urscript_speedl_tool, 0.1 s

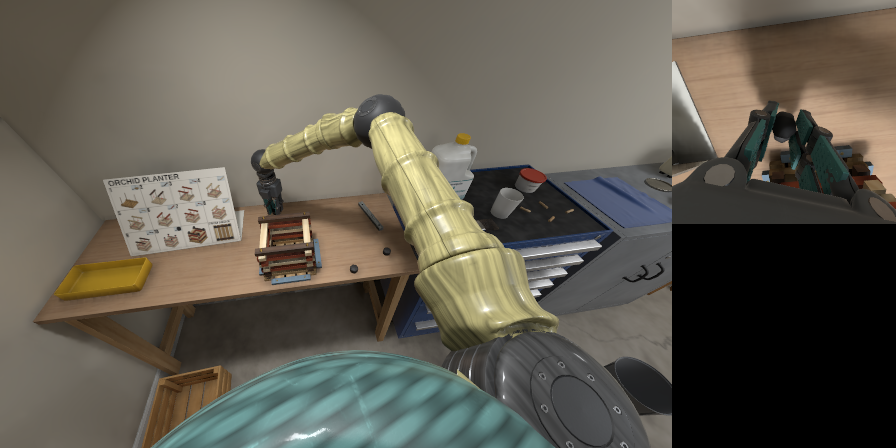R -261 703 768, 0 100 1, 97 1 -26, 26. Base. Head -27 46. Camera 782, 0 72 69, 100 0 0

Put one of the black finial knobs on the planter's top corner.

speedl(in_tool([-0.154, -0.029, -0.219, -0.03, -0.01, -1.67]), a=5)
rq_move(255)
set_base([0.000, 0.000, 0.00])
set_head([0.00, 0.00])
